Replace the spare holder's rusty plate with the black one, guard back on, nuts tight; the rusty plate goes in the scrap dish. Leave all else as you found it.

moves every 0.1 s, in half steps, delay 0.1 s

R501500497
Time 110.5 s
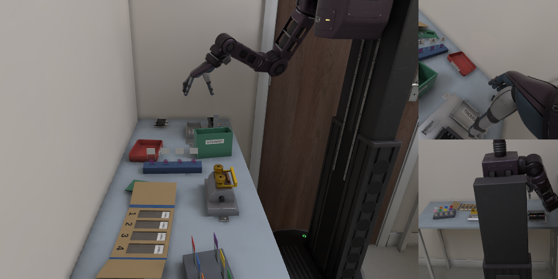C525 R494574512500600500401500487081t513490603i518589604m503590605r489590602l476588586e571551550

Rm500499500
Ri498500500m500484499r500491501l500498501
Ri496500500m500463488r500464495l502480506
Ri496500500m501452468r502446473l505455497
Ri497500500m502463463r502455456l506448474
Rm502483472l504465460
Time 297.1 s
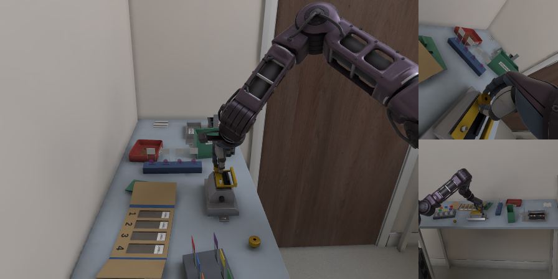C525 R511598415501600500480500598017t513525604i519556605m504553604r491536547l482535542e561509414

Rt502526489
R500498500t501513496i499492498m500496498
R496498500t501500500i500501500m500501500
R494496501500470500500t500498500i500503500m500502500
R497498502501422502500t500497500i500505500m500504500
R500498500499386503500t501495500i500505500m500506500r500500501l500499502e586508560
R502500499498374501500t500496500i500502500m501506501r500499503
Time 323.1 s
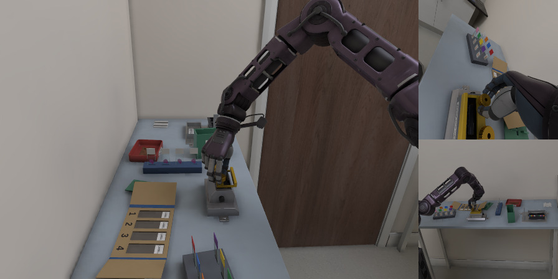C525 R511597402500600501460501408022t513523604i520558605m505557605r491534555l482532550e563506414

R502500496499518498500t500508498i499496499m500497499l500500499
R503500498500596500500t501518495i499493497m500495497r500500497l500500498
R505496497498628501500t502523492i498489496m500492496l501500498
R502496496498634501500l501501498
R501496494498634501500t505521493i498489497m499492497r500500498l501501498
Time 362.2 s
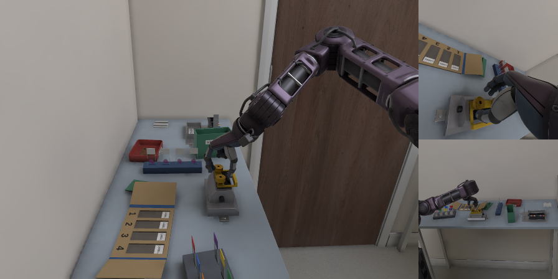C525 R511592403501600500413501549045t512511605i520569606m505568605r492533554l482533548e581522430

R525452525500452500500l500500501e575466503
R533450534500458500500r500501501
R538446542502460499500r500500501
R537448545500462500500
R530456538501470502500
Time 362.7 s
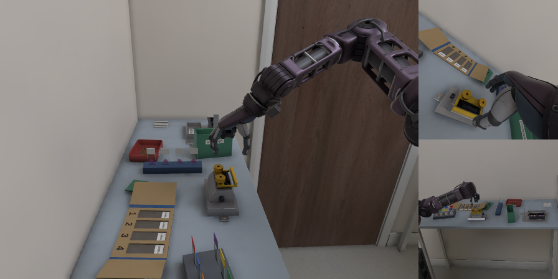C525 R518581409501600500400501510060t512503604i520576605m505575605r492534555l482533550e600514431

R519470523500478500500
R509484511502488499500
R503496501
hold
hold
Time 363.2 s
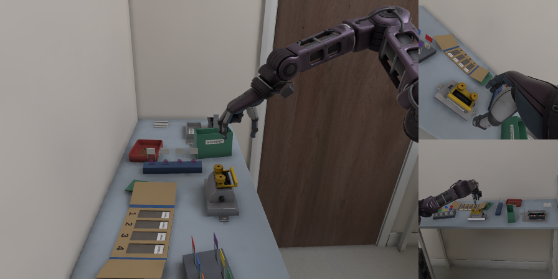C525 R522574415500600500400500493060t512503604i520576605m505575605r492534556l482533550e608509429

hold
hold
hold
hold
hold
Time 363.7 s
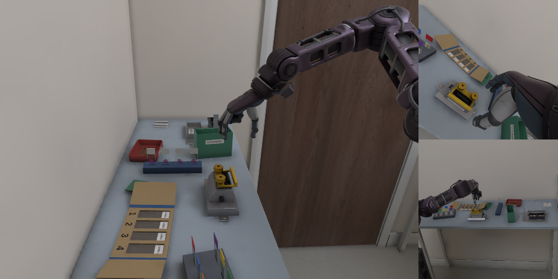C525 R522574415500600500400500493060t512503604i520576605m505575605r492534556l482533550e608509429

hold
hold
hold
hold
hold
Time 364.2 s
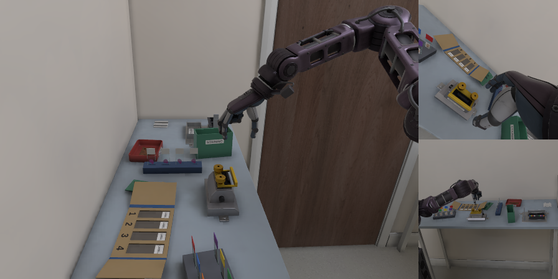C525 R522574415500600500400500493060t512503604i520576605m505575605r492534556l482533550e608509429

done
